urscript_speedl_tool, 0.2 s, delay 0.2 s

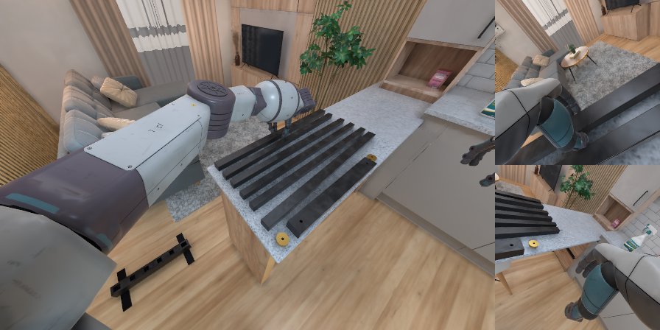R 744 394 357, 0 100 0, 34 0 94, 75, tips 22 10 153, 30 105 155, 6 106 155. L 176 536 774, 0 100 -1, 62 -1 -79, 49, tips 21 -22 153, 30 -91 154, 6 -91 154. Base. Head 20 46. Camera 1393, 0 72 69, 100 0 0

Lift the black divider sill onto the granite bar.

speedl(in_tool([0.000, 0.000, 0.000, 0.00, 0.00, 0.00]), a=5) # right
rq_move(95) # right
set_thumb([0.000, 0.000, 0.000]) # right
set_index([0.000, 0.000, 0.000]) # right
set_middle([0.000, 0.000, 0.000]) # right
speedl(in_tool([0.001, 0.001, -0.175, 0.00, 0.00, 0.00]), a=5) # left
rq_move(157) # left
set_thumb([0.000, -0.006, 0.000]) # left
set_index([0.000, 0.000, 0.000]) # left
set_middle([0.000, 0.000, 0.000]) # left
set_base([0.000, 0.000, 0.00])
set_head([0.00, 0.00])
